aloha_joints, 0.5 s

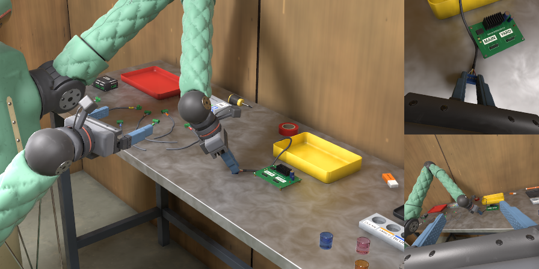R joints 65 26 -31 104 -59 65 -25, 715 13 321, -19 98 -7, 98 18 -10, 110. L joints -20 134 8 133 -105 58 114, 619 446 19, 35 37 -86, 72 -70 -1, 20. Torso joints 472. Camera 1746 -749 888, -66 62 -43, 69 72 -1
[-0.352, 2.339, 0.134, 2.321, -1.825, 1.020, 1.991, 0.18, 1.126, 0.450, -0.547, 1.814, -1.032, 1.131, -0.445, 1.00, 0.472]

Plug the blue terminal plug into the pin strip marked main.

[-0.316, 2.280, 0.172, 2.319, -1.795, 1.080, 1.908, 0.00, 1.126, 0.450, -0.547, 1.815, -1.032, 1.130, -0.444, 1.00, 0.472]
